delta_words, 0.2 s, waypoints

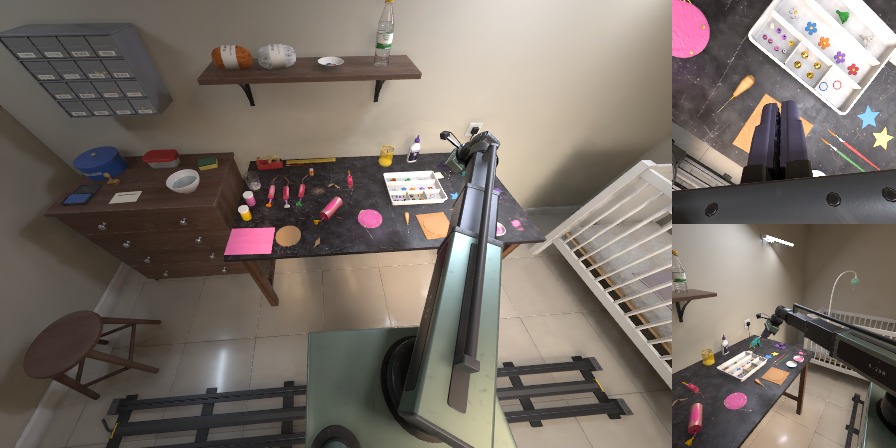R 423 558 729, -27 84 47, 61 -23 76, 2. Base. Camera 874, 0 78 62, 100 0 0

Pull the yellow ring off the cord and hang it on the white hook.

R right 60 up 20 near 40 tipaway 9 cw 9 tipleft 8 close 2
